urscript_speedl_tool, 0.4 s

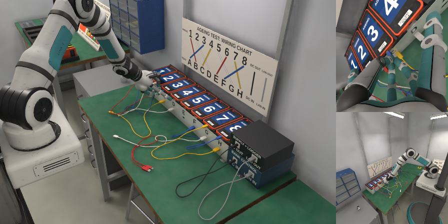R -54 753 1284, 60 72 36, -72 67 -15, 0, tips 0 -4 147, 101 -33 139, 7 8 147, -7 8 147, -100 -33 139. Base. Camera 861, -1 57 82, 100 1 0

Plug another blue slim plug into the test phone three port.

speedl(in_tool([0.000, -0.009, -0.004, 0.17, -0.06, -0.13]), a=5)
rq_move(255)
set_thumb([0.000, 0.000, 0.000])
set_index([0.011, -0.002, -0.008])
set_middle([0.000, 0.000, 0.000])
set_ring([0.000, 0.000, 0.000])
set_little([0.000, 0.000, 0.000])
set_base([0.000, 0.000, 0.000])
